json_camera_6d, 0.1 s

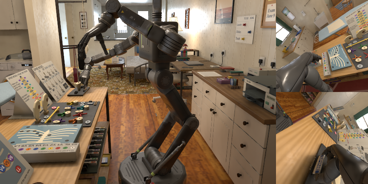R -454 -49 1971, -17 95 27, -5 26 -96, 44, tips 15 7 124, 15 87 125, 6 45 63, -10 43 56, -22 41 51. L -206 -181 1063, 2 96 27, 95 -10 29, 96, tips 15 12 123, 21 -106 124, 4 -106 125, -13 -107 122, -28 -104 102. Base. Camera 1297, -2 -96 -27
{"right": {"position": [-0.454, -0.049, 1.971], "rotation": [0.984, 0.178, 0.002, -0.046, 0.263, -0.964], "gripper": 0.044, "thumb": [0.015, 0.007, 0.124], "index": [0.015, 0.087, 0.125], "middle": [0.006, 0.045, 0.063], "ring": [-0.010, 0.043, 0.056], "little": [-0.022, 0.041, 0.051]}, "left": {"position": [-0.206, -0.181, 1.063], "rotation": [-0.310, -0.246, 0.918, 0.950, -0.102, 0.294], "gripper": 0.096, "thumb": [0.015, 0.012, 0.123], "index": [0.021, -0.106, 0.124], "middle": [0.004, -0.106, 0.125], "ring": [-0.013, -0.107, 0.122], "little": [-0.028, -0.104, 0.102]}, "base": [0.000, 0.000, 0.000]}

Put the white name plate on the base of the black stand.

{"right": {"position": [-0.454, -0.045, 1.973], "rotation": [0.984, 0.177, 0.002, -0.045, 0.263, -0.964], "gripper": 0.028, "thumb": [0.016, 0.025, 0.122], "index": [0.016, 0.069, 0.124], "middle": [0.006, 0.045, 0.063], "ring": [-0.010, 0.042, 0.056], "little": [-0.021, 0.041, 0.052]}, "left": {"position": [-0.206, -0.181, 1.063], "rotation": [-0.310, -0.247, 0.918, 0.951, -0.102, 0.294], "gripper": 0.096, "thumb": [0.015, 0.012, 0.123], "index": [0.021, -0.106, 0.124], "middle": [0.004, -0.106, 0.125], "ring": [-0.013, -0.107, 0.122], "little": [-0.028, -0.104, 0.102]}, "base": [0.000, 0.000, 0.000]}
